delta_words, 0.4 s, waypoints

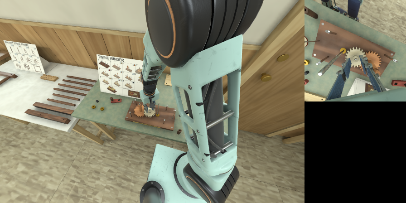R -17 599 356, 0 100 1, -91 0 -43, 34. Base. Camera 691, 0 82 57, 100 0 0

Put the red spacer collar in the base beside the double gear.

R right 35 up 26 away 29 tipnear 3 cw 9 tipright 1 open 11
